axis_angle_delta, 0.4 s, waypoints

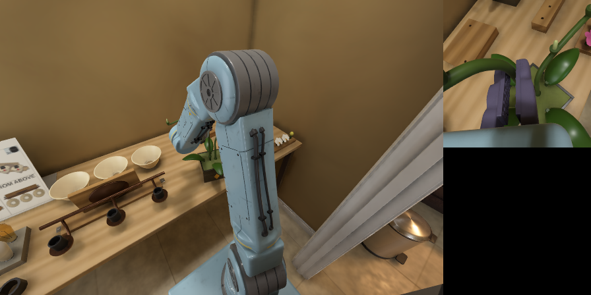R 527 -163 277, 51 -77 -40, -83 -56 3, 8. Camera 9 136 695, 61 -43 -66, -58 -82 0

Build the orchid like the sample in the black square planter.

position: 0.0 0.0 -1.0; rotation: -0.36 -0.38 0.85 0.1; gripper: 0.0
